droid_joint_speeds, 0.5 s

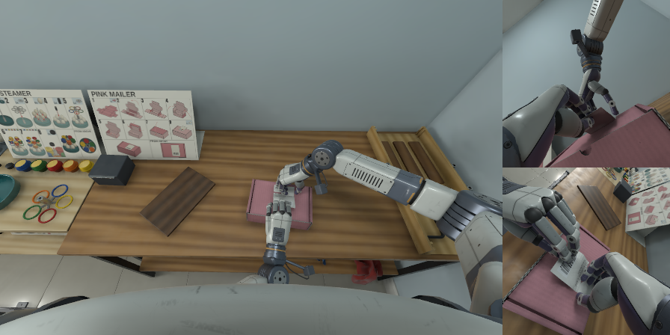R joints 46 42 -71 93 75 -58 -39, 483 -146 871, -3 -17 -99, 16 97 -17, 23, tips 15 27 125, 21 64 125, 4 65 124, -13 68 122, -27 70 109. L joints -4 -1 -59 74 -121 -59 119, 419 -112 889, 90 -15 -41, -41 7 -91, 0, tips 16 -42 124, 21 -53 125, 4 -53 124, -12 -49 121, -28 -51 109. Torso joints 825. Base. Head 0 54. Camera 122 0 1527, 58 0 -81, 0 -100 0

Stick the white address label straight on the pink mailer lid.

[-0.01, -0.02, 0.00, -0.04, 0.00, 0.02, -0.03, 0.71, 0.000, 0.000, 0.000, 0.000, 0.006, 0.002, 0.000, 0.003, 0.002, 0.000, 0.000, 0.000, 0.000, 0.000, 0.000, 0.00, 0.00, 0.00, 0.00, 0.00, 0.00, 0.00, 1.00, 0.000, 0.000, 0.000, 0.000, 0.000, 0.000, 0.000, 0.000, 0.000, 0.000, 0.000, 0.000, 0.000, 0.000, 0.000, -0.001, 0.000, 0.000, 0.000, 0.00, 0.00]
